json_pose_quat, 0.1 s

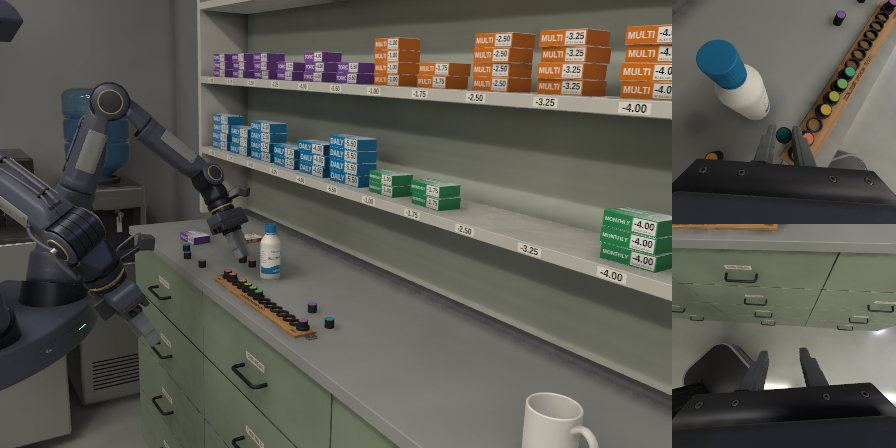R 489 -276 96, 32 38 -87, 76 -65 0, 42. L 493 334 75, 48 -17 -86, -33 -94 0, 20. Camera 941 -1275 548, -12 97 -23, 99 13 4
{"right": {"position": [0.489, -0.276, 0.096], "rotation": [0.108, -0.878, -0.403, -0.233], "gripper": 0.042}, "left": {"position": [0.493, 0.334, 0.075], "rotation": [0.042, 0.951, -0.163, 0.260], "gripper": 0.020}}

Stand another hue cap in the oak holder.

{"left": {"position": [0.523, 0.284, 0.076], "rotation": [0.058, 0.938, -0.219, 0.261], "gripper": 0.010}}
